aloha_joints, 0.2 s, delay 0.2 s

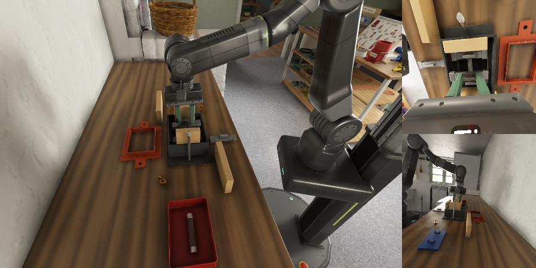R joints -18 33 75 0 75 90, 563 94 89, -7 -2 -100, 95 31 -7, 31. Torso joints 462. Base. Camera 435 614 502, 11 -74 -67, -98 -17 3
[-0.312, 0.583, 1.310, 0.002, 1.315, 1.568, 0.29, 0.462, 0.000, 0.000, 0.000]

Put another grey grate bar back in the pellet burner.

[-0.310, 0.593, 1.322, 0.002, 1.294, 1.565, 0.00, 0.462, 0.000, 0.000, 0.000]
